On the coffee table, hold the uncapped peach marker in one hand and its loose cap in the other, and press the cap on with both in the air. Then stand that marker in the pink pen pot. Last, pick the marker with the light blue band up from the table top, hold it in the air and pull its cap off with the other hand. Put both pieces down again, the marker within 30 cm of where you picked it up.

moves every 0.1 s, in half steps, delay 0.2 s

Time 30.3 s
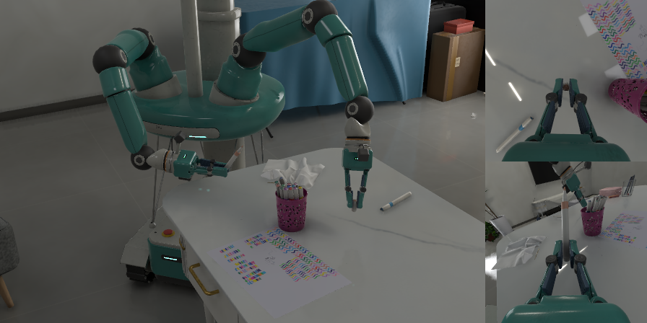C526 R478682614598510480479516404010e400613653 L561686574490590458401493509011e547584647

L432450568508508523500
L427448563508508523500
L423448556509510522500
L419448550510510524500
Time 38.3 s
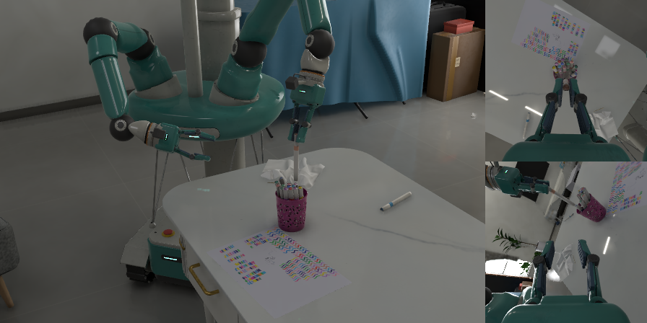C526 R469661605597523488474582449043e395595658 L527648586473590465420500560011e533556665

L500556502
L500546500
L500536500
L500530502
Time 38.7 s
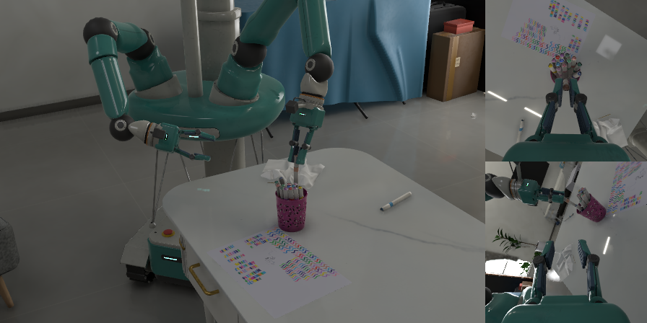C526 R469661605597523488474582449043e395595658 L527663586473590465420500560011e535562659

L500526502
L500526502
L500524500
L500522502
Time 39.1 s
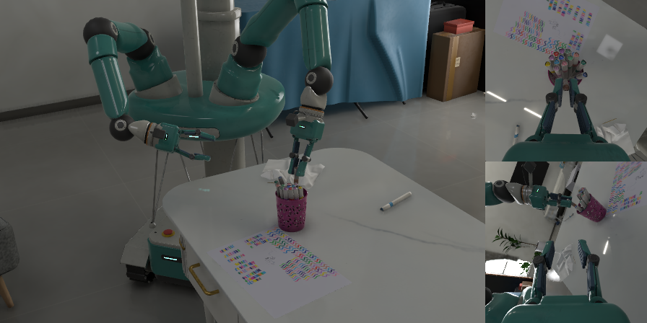C526 R469661605597523488474582449043e395595658 L527671586474590464420500560011e537565655

L500512500
hold
hold
hold
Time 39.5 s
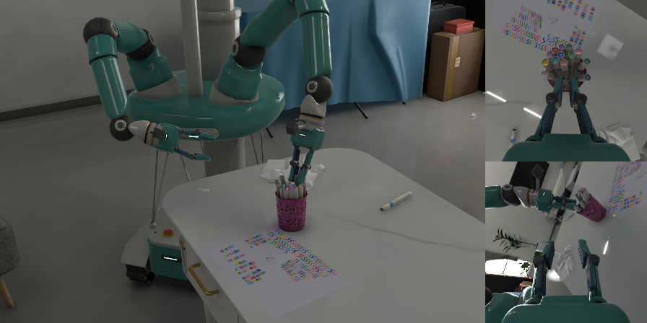C526 R469661605597523488474582449043e395595658 L527676586474590464420500560011e538568653

hold
L500496502500500500512
hold
hold
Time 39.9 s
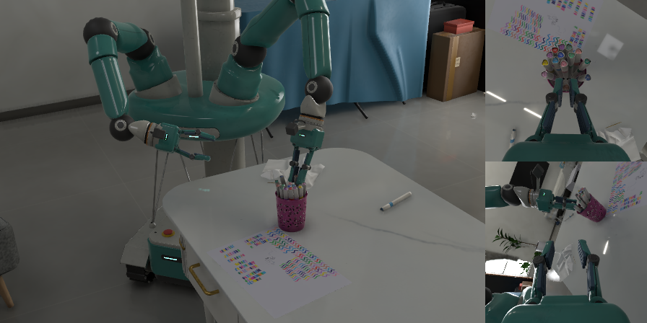C526 R469661605597523488474582449043e395595658 L527676586474590464420500560011e538568653

L500498500
hold
hold
hold
L503472505
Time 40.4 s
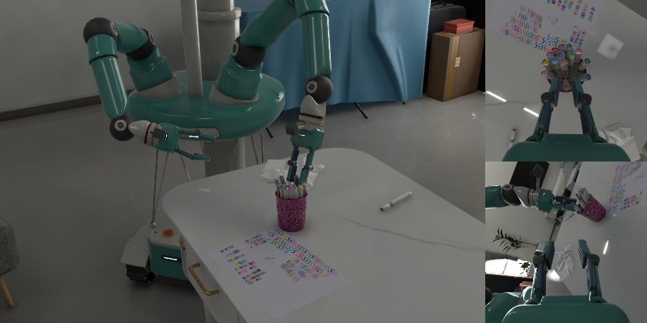C526 R469661605597523488474582449043e395595658 L527676586474590465420500560023e538568653

L509446510
L525434517
L544442522500502502500
L570478526500506502500
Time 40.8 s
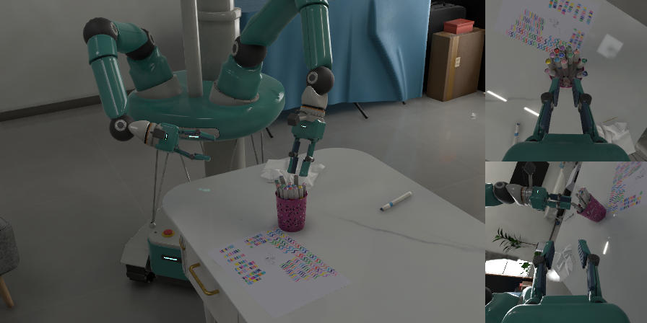C526 R469661605597523488474582449043e395595658 L529668587474590464420500560023e537565656

L589518530499508502500
L598538530499508502500
L598538530498508500519
L598536530498508500500
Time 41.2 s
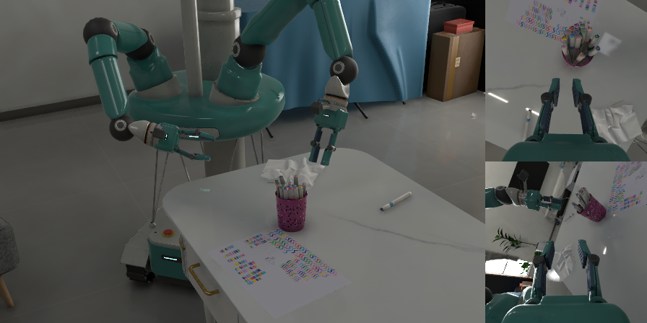C526 R469661605597523488474582449043e395595658 L545667593471589465423500563023e541564662

L598538530498508500500
L597538528500508500500
L597536528500506500500
L598538530498506500500
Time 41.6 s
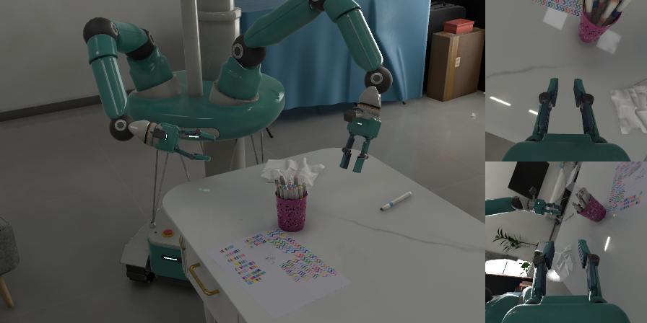C526 R469661605597523488474582449043e395595658 L567675600468588466427500568034e552573661

L598538530498508500500
L595536529498508500500
L589534528498506500500
L575528523500506500500
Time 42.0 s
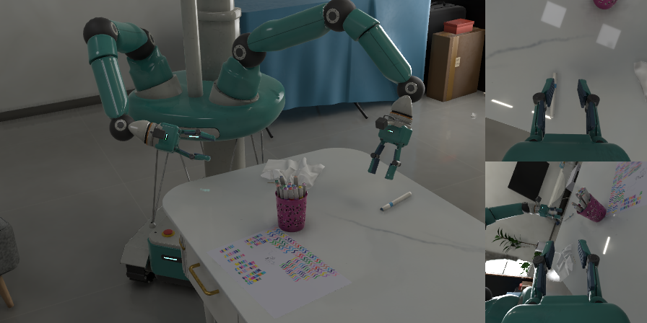C526 R469661605597523488474582449043e395595658 L589684606465588467431500572042e563588662

L558520517500504500500
L531510509
hold
hold
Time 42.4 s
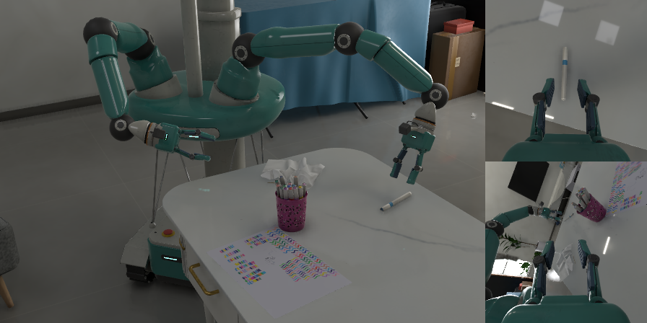C526 R469661605597523488474582449043e395595658 L603690611463587468434499575042e570605663

hold
hold
L502498500
L501498498
hold
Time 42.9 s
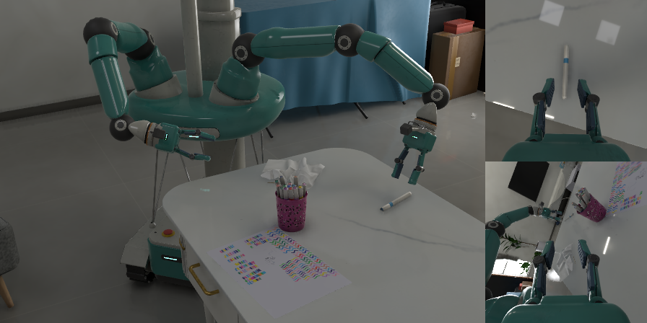C526 R469661605597523488474582449043e395595658 L604690611463587468434499575042e571607664

hold
hold
L492520494500500500488
L482540486
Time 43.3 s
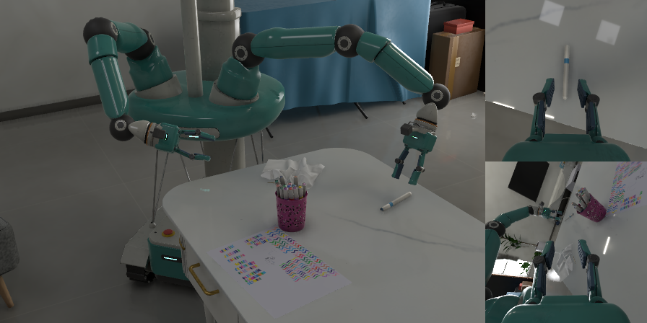C526 R469661605597523488474582449043e395595658 L604690610463587468434499575042e571607663

L480548484498502499500
L482544486
L489532490
L495522495
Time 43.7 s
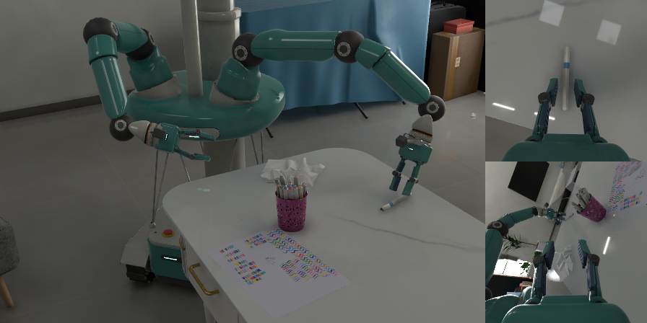C526 R469661605597523488474582449043e395595658 L600699607463587468434501575030e570611662

L498508499
hold
hold
L500498500500500500470
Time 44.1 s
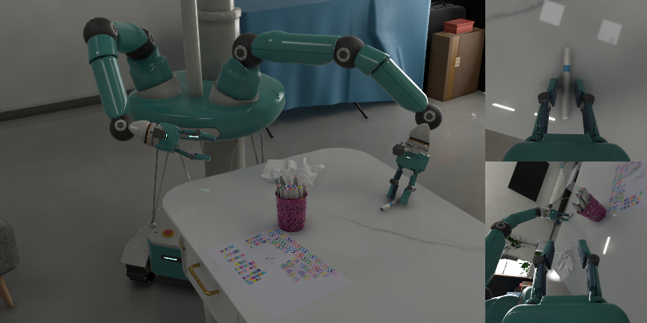C526 R469661605597523488474582449043e395595658 L599703606463587467434501575030e570614660

hold
hold
hold
hold
hold
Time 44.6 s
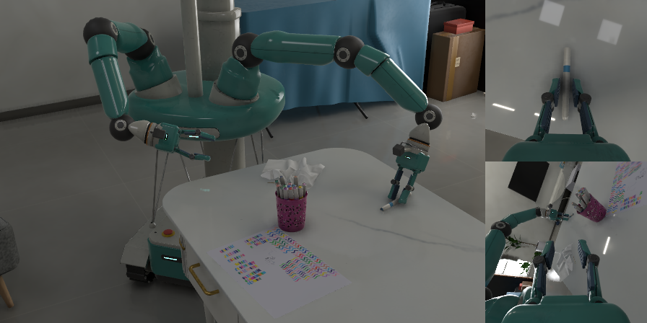C526 R469661605597523488474582449043e395595658 L599703606463587468434501575016e570614660

hold
hold
hold
hold
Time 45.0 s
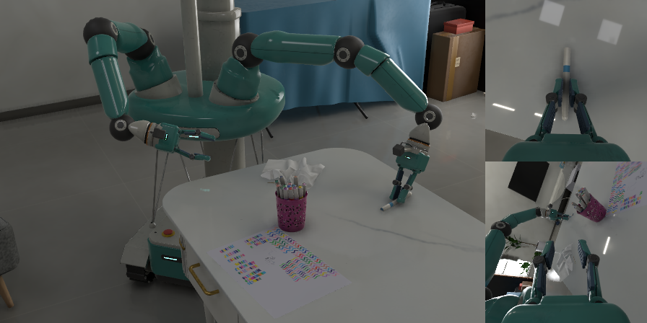C526 R469661605597523488474582449043e395595658 L599703606463587468434501575011e570614660

R495498503506500499500 L499472502
R489498505512500497500 L490446502
R485500506516498496500 L464434503501502504500
R483502506518498496500 L435440505500504508500
R479500507521498495500 L414452508500506510500
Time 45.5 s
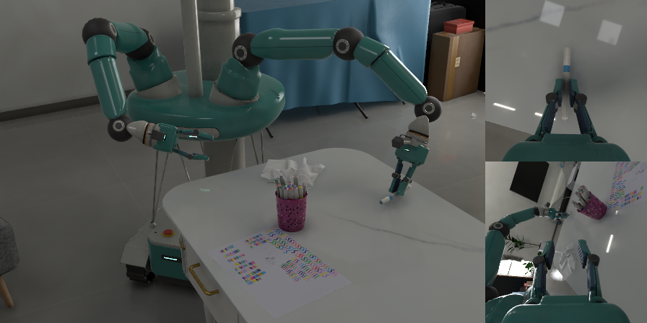C526 R468661606597522490475585454043e394595658 L597696607463587467434501575011e570609661

R480500509521498495500 L399464510500508510500
R494504508519498495500 L393472509499508513500
R510506506516498496500 L394474511499508513500
R522504505 L394474511501508512500
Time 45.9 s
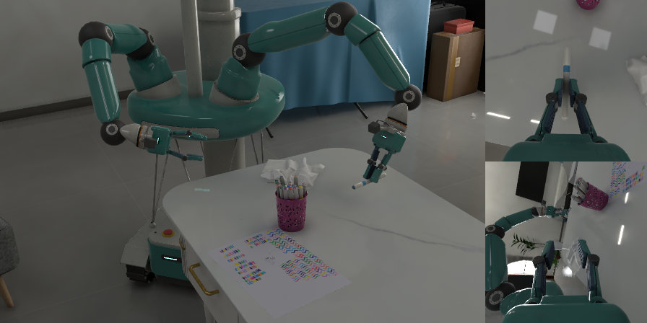C526 R464662608598520494479592467043e392597658 L577687608456584469438496578011e564591661

R525502500502500500500 L394474511501508512500
R514500499 L394474511499508513500
R504498501 L395474509499508513500
L395472509501508512500
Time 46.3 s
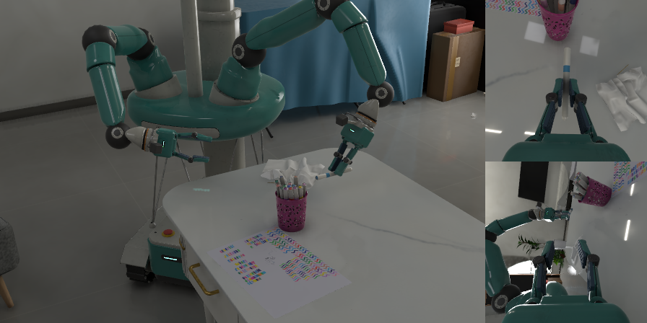C526 R468664608598519496481594472043e394599656 L554682610447580472443491582011e557579662

L396472511501508512500
L396472511499508513500
L394472511499508513500
L394474511498508511500
